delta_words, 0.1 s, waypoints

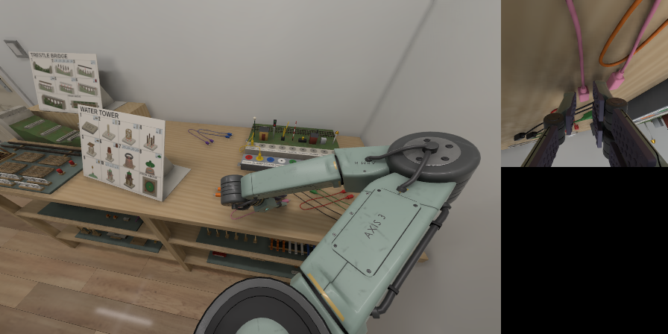R 112 504 365, 63 68 38, -27 -26 93, 18. Base. Camera 532, 0 68 73, 100 0 0

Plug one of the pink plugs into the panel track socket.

R right 6 down 3 away 2 tipaway 0 close 18 B501501500
